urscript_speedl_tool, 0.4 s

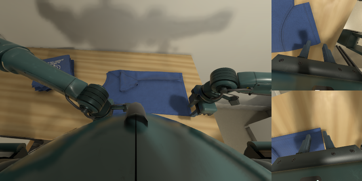R 260 442 205, 0 100 1, -7 1 -100, 38. L -111 440 140, -1 100 0, -8 0 -100, 38. Base. Head 0 54. Camera 481, 0 81 58, 100 0 0

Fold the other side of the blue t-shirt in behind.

speedl(in_tool([0.002, 0.001, 0.020, 0.00, 0.00, 0.00]), a=5) # right
rq_move(167) # right
speedl(in_tool([-0.006, 0.001, 0.022, 0.00, 0.00, 0.00]), a=5) # left
rq_move(167) # left
set_base([0.000, 0.000, 0.000])
set_head([0.00, 0.00])
